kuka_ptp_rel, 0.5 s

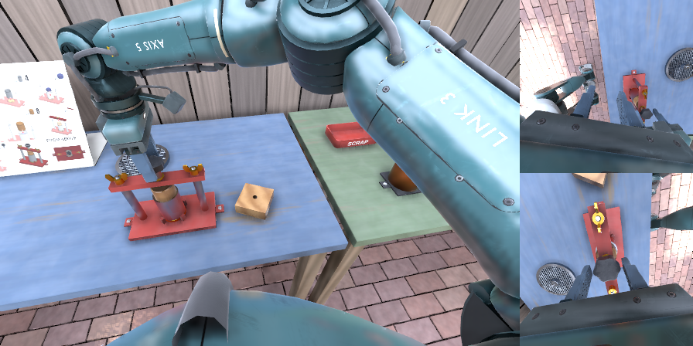R joints 113 -17 -115 54 -54 80 151, 468 138 1027, 0 -1 -100, -100 -5 0, 54. L joints 120 69 -86 116 -64 113 -57, 340 307 1156, -1 -1 -100, 94 -34 -1, 40. Torso joints 397. Base. Camera 109 -15 1328, 70 -13 -71, -18 -98 0

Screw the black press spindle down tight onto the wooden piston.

R: PTP_REL {A1 2.84, A2 1.04, A3 1.80, A4 0.04, A5 1.18, A6 2.79, A7 -0.41}
R: GRIP(55.6)
L: PTP_REL {A1 0.02, A2 -0.01, A3 0.01, A4 0.04, A5 0.02, A6 0.00, A7 0.05}
